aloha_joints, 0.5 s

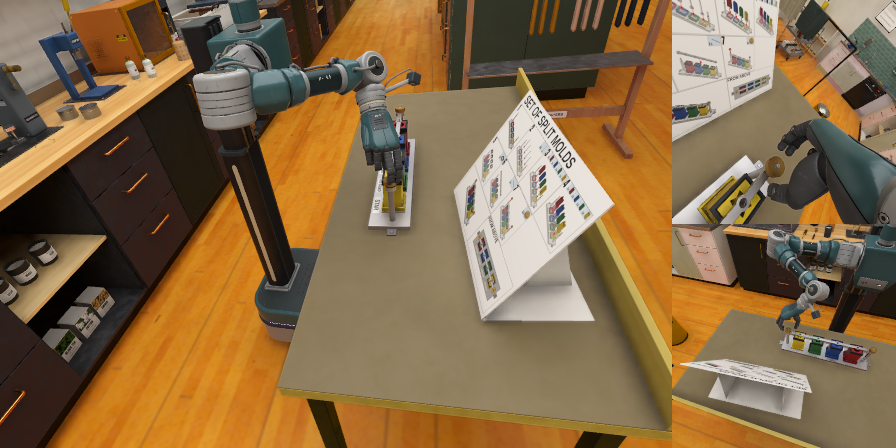R joints 116 66 -119 122 65 -100 121, 467 -323 1004, 0 0 -100, 37 -93 0, 47, tips 13 14 125, 24 76 126, 6 76 125, -10 40 66, -22 39 57. Torso joints 690. Base. Camera 591 -1075 1481, -27 73 -62, 96 23 -14
[2.030, 1.147, -2.076, 2.122, 1.131, -1.745, 2.109, 0.49, 0.013, 0.014, 0.125, 0.024, 0.076, 0.126, 0.006, 0.076, 0.125, -0.010, 0.040, 0.066, -0.022, 0.039, 0.057, 0.690, 0.000, 0.000, 0.000]

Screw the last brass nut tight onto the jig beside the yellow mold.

[2.051, 1.468, -2.036, 2.215, 1.037, -1.252, 1.145, 0.43, 0.015, 0.018, 0.125, 0.024, 0.076, 0.125, 0.006, 0.075, 0.125, -0.010, 0.040, 0.066, -0.021, 0.039, 0.059, 0.690, 0.000, 0.000, -0.001]
